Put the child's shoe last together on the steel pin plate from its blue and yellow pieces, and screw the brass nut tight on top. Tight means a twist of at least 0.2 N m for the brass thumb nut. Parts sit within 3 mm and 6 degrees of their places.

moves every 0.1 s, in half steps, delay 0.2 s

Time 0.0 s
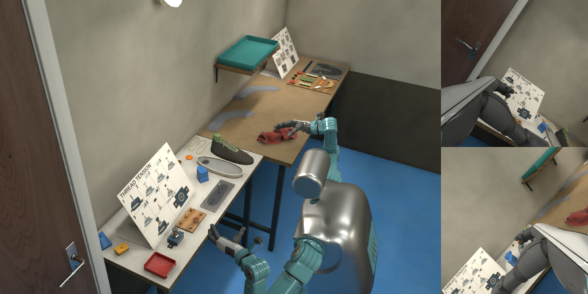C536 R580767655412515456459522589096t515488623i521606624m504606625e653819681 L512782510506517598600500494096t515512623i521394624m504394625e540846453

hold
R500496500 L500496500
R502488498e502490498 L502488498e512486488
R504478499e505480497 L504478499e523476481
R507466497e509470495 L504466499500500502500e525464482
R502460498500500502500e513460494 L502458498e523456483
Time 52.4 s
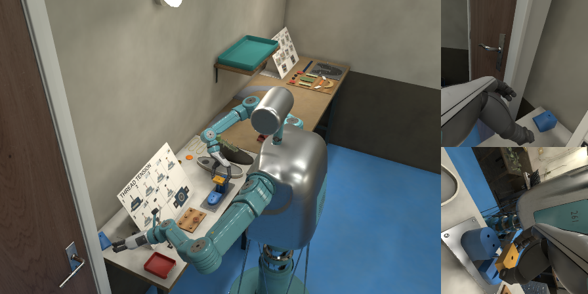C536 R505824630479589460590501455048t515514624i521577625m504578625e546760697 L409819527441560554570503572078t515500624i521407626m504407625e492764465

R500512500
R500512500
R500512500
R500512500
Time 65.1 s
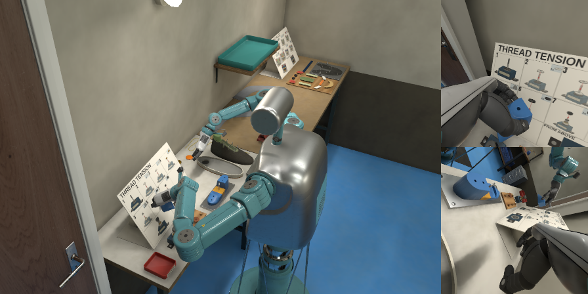C536 R472821672460590515465500406029t516517607i516577607m506544574e563754705 L448806577500578563594478527043t515482624i521426625m504423626e477767481

R473510516500536498500 L562516582507534497500
R471508518500536498500 L563514580507534497500
R473508518500536500500 L567512579508534499500e482524554
R475510518500536500500e475488488 L569510577508534501500e483522558
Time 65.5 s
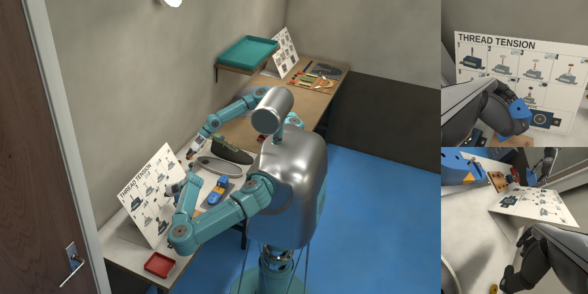C536 R468823676465591524444501417029t516517607i516577607m506544574e559750704 L460809593516575564597475505043t515482624i521426625m504423626e473772489

R473510516498536500500 L571508576508532503500e485524560
R473510516498536500500 L576508574508532503500e488526563
R473510518500536500500 L578508571507534505500e492524564
R473512518500538500500 L581506567507534505500
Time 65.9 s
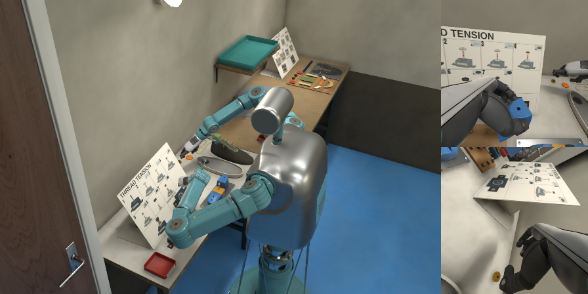C536 R462825680473591531425500434029t516517607i516577607m506544574e553748702 L476811610531572562595476480043t515482624i521426625m504423626e469778502

R473512518498538502500 L581510563505532505500
R473514520498536502500 L582516559505532505500
R470522524500536500500 L572526547506528503500e509524550
R468532525500534500500 L556534533506522503500t501474494e511524534
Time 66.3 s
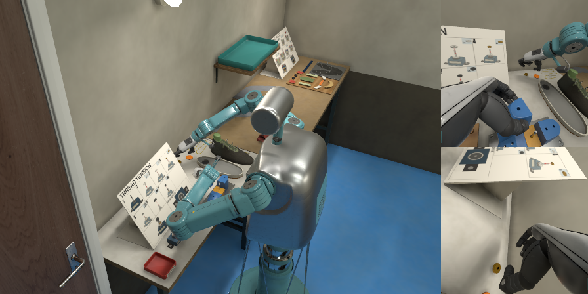C536 R456828685484591537408500460029t516517607i516577607m506544574e548754698 L496814625545571555586482453043t515482624i521426625m504423626e469785520

R474540524500522500500 L532532517504512501500e510520516
R482546524500510500500 L513520506502504500500
R491534517 L504508501
R497516506 L500504500
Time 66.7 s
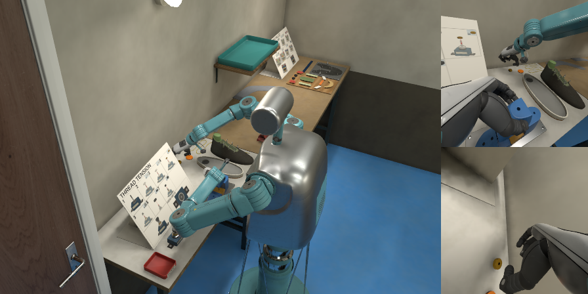C536 R451835689491592539403500476029t516517607i516577607m506544574e542759695 L504819630550570552581484444043t515482624i521426625m504423626e470788524

R500504502
L500502500
hold
hold
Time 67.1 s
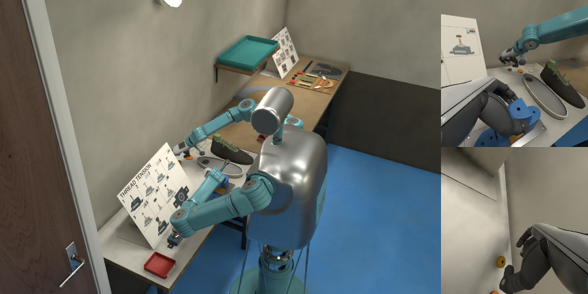C536 R450839691491592539403500477029t516517607i516577607m506544574e541762693 L504820630549570552581484444043t515482624i521426625m504423626e471789524

hold
L498502498498502500500
L498506498498502502500
L498508500
L500510500
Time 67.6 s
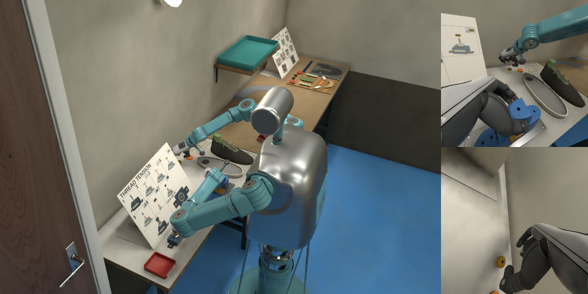C536 R450839691491591539403500477029t516517607i516577607m506544574e541762693 L504821630550570551581484443043t515482624i521426625m504423626e471789524

L500510500
L500510500
L498510500
L498510498
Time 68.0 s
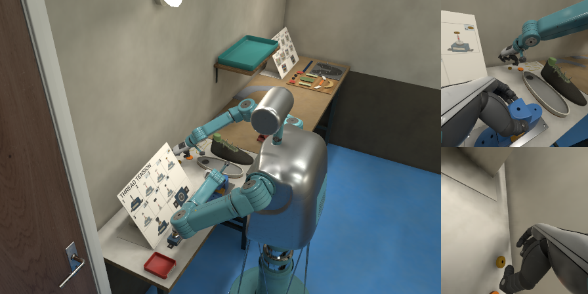C536 R450839691491591539403500477029t516517607i516577607m506544574e541762693 L504823630549571551581484443043t515482624i521426625m504423626e471790524

L500510498
L500510500
L500510500
L500510500
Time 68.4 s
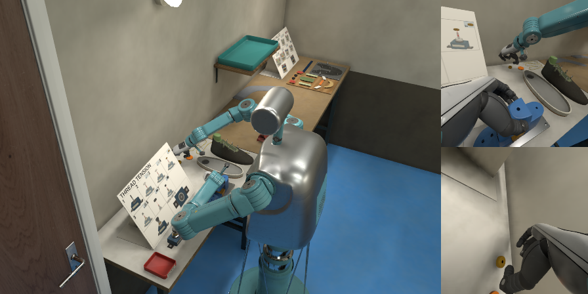C536 R450839691491591539403500477029t516517607i516577607m506544574e541762693 L504826630549571551581484443043t515482624i521426625m504423626e472791524

L500510500
L500510500
L500510500
L500510500
